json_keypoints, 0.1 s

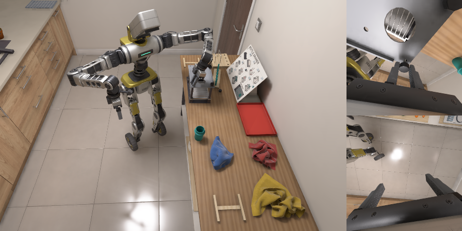R 420 -371 283, 0 0 -100, 97 -23 0, 110. L 400 216 205, -11 -32 -94, 95 -32 0, 26. Base. Camera 1291 -622 1238, -52 39 -76, 57 82 3
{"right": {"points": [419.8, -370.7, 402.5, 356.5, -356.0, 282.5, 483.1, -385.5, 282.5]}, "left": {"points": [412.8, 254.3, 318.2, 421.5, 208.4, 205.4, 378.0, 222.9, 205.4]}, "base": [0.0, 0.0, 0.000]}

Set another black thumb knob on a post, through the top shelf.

{"right": {"points": [419.9, -370.8, 402.4, 356.6, -356.1, 282.4, 483.2, -385.5, 282.4]}, "left": {"points": [412.8, 254.3, 313.3, 416.8, 210.0, 200.4, 382.7, 221.4, 200.4]}}
